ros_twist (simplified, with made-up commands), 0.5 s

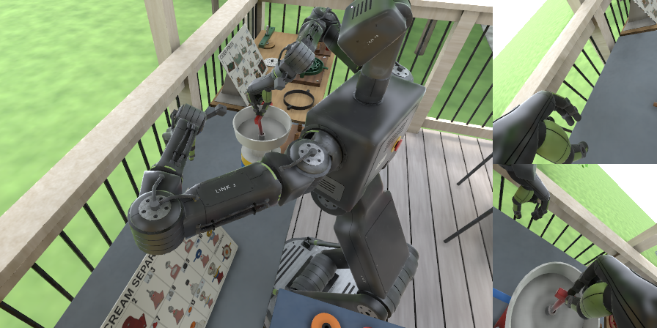R 332 21 379, 0 0 -100, 95 32 0, 0, tips 15 39 125, 17 52 126, 6 44 74, -10 40 66, -21 38 59. L 423 257 311, -1 0 -100, -98 18 1, 33, tips 15 -22 124, 23 -70 125, 6 -71 125, -10 -40 66, -21 -39 60. Base. Camera -175 636 964, 47 -51 -72, -74 -67 -1

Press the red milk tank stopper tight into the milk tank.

right_twist: {linear: {x: 0.007, y: 0.006, z: -0.008}, angular: {x: 0.00, y: 0.00, z: 0.00}}
right_gripper: {position: 0.000}
right_thumb: {thumb_x: 0.000, thumb_y: 0.006, thumb_z: -0.003}
right_index: {index_x: 0.001, index_y: -0.009, index_z: -0.003}
right_middle: {middle_x: 0.000, middle_y: 0.000, middle_z: -0.010}
right_ring: {ring_x: 0.000, ring_y: 0.000, ring_z: -0.007}
right_little: {little_x: -0.001, little_y: 0.001, little_z: -0.005}
left_twist: {linear: {x: 0.000, y: 0.000, z: 0.000}, angular: {x: 0.00, y: 0.00, z: 0.00}}
left_gripper: {position: 0.034}
left_thumb: {thumb_x: 0.000, thumb_y: 0.000, thumb_z: 0.000}
left_index: {index_x: 0.000, index_y: 0.000, index_z: 0.000}
left_middle: {middle_x: 0.000, middle_y: 0.000, middle_z: 0.000}
left_ring: {ring_x: 0.000, ring_y: 0.000, ring_z: 0.000}
left_little: {little_x: 0.000, little_y: 0.000, little_z: 0.000}
cmd_vel: {linear: {x: 0.000, y: 0.000}, angular: {z: 0.000}}
